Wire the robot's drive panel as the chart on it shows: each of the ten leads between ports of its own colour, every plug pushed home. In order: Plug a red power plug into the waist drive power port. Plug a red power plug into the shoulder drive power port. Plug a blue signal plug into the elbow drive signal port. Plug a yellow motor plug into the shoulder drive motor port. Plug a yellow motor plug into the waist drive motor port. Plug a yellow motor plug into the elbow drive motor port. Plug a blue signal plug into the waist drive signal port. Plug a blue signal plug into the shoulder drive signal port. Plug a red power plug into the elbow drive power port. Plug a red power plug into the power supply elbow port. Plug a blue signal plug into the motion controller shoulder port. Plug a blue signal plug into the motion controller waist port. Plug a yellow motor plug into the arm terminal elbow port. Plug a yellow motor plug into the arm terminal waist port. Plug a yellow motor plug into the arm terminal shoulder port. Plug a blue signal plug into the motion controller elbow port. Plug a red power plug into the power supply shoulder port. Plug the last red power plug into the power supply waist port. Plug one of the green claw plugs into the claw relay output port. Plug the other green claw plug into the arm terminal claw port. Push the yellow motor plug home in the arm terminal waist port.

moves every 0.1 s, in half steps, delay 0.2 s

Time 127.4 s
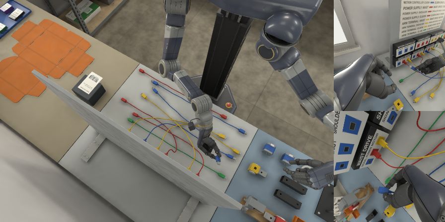C567 R545734295562518424456588485002t515534624i516557626m506545563r490542556l478542551e497728405 L601696281449579535573517567012t514472624i515434626m506457574r490460566l478461560e641700344

R496516480509530460500e531502502
R494516479507530460500t502517495i503482493r500501499e541502503
R488520470508526464500e542496494
R480524459507522472500e538490483
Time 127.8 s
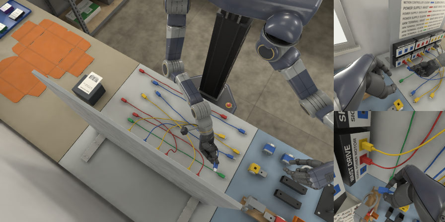C567 R543739289544506410488599501002t515534624i517557626m506545563r490542556l478542551e503728405 L601696280449578536573517567012t514472624i515434626m506457574r490460566l478461560e641700344

R476522460503514483500e526486477
R475518466501506492500e518484478
R479512473e512484479
R487508482500500500500e509486482
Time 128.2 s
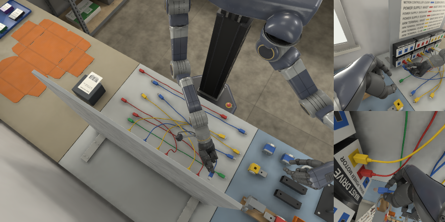C567 R539744280534503406503600505002t514534624i518557626m506545563r490543556l478542551e509725402 L601696280449578536573517567012t514472624i515434626m506457574r490460566l478461560e641700344

R492502491
hold
R498498500
hold
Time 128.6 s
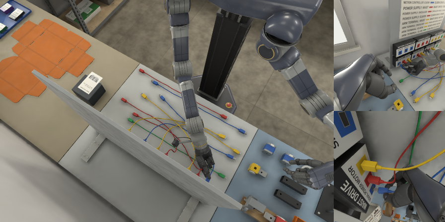C567 R537746277534503406503600505002t514534624i518557626m506545563r490543556l478542551e510724400 L601696281449578535573517567012t514472624i515434626m506457574r490460566l478461560e641700344

hold
R500498502502500498500
R500498502503502493500
R498498500503502493500
R498498500503502493500
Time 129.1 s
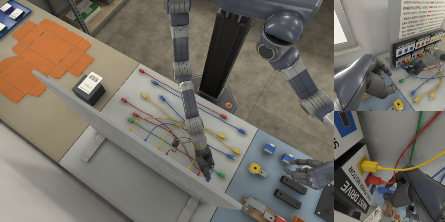C567 R537746277534504406505600506002t514534624i518557626m506545563r490543556l478542551e511723399 L601696281449578536573517567012t514472624i515434626m506457574r490460566l478461560e641700344

R498498500503502493500
R498498502503500495500
R498498502503500495500
R498498500503502495500
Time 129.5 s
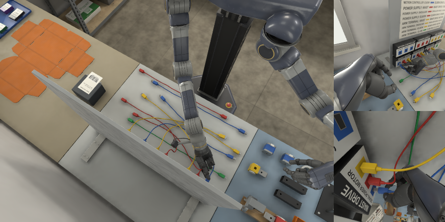C567 R536746276532504405510599508002t514534624i518557626m506545563r490543556l478542551e511723399 L601696280449578536573517567012t514472624i515434626m506457574r490460566l478461560e641700344

R500498500501502496500
R500498500501500496500
R498498500
R496498499
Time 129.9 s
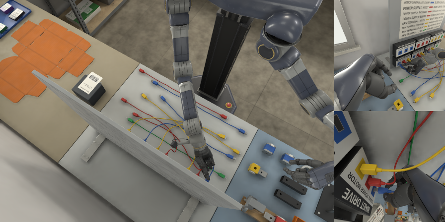C567 R536746276532505405513599510002t514534624i518557626m506545563r490543556l478542551e511722398 L601696280449578536573517567012t514472624i515434626m506457574r490460566l478461560e641700344

R495496497
hold
R498496498
hold
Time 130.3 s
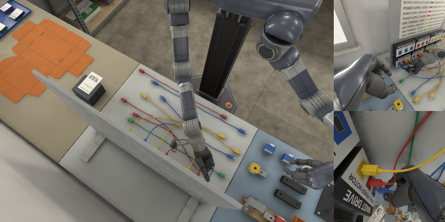C567 R536746275532506405514598511002t514535624i518557626m506545563r490543556l478542551e511722397 L601696281449578535573517567012t514472624i515434626m506457574r490460566l478461560e641700344

hold
hold
R495494497t504521492i502477490
R493490493t505531486i504468483r500500501
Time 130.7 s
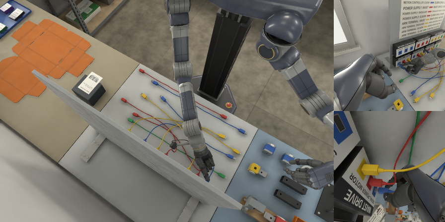C567 R536746275532506405514598511002t514535624i518557626m506545563r490543556l478542551e511722397 L601696281449578535573517567012t514472624i515434626m506457574r490460566l478461560e641700344

R490490492t506533484i506466481
R490492490i507465481
R490490488t507533484r500500499
R490488488
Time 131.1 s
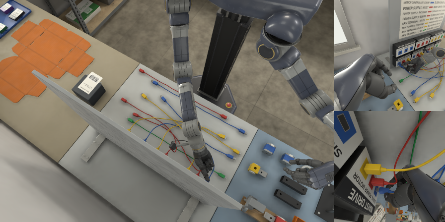C567 R535745274532506406514598511000t512536624i516558626m506545563r490543557l478542551e510721396 L601696281449578535573517567012t514472624i515434626m506457574r490460566l478461560e641700344

R487486486
R485484483
R484482481
R484482479
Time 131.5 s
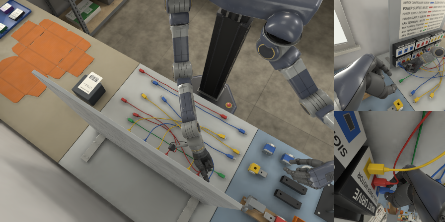C567 R534745273533507406514598512000t511537623i516559626m506545563r490543556l478542551e510720394 L601696281449578535572517567012t514472624i515434626m506457574r490460566l478461560e641700344

hold
R487482486
hold
hold
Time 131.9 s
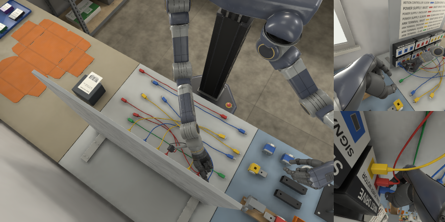C567 R534745272533507406514598512000t511538623i516559626m506545563r490543556l478542551e510719394 L601696281449578535573517567012t514472624i515434626m506457574r490460566l478461560e641700344

hold
hold
hold
hold
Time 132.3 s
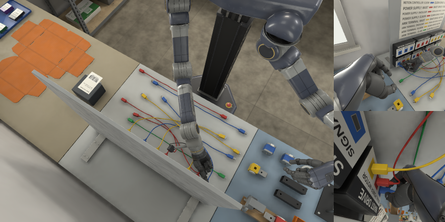C567 R534745272533507406514598512000t511538623i516559626m506545563r490543556l478542551e510719394 L601696281449578535573517567012t514472624i515434626m506457574r490460566l478461560e641700343

hold
hold
hold
hold
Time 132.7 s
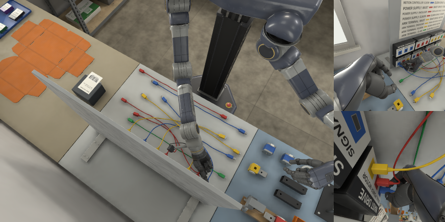C567 R534745272533507406514598512000t511538623i516559626m506545563r490543556l478542551e510719393 L601696281449578535573517567012t514472624i515434626m506457574r490460566l478461560e641700343

hold
hold
R489484486 L495498505
R494490491 L473498519
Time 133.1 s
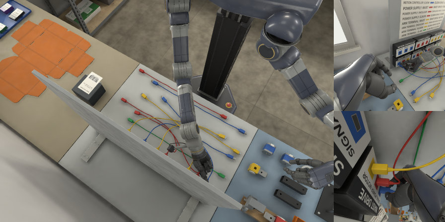C567 R533745272533507406514598512000t511538623i516559626m506545563r490543556l478542551e510719393 L601696281449578535573517567012t514472624i515434626m506457574r490460566l478461560e641700343

R499496496 L447500534
R500500498t507522491i505472487m500500502r500499502l500499501 L428500548
R500502500t504505498i501491496m500500504r500498506l500499503 L418498554e484540523
Rt504492501i499505499m500497508l501498507 L424498551
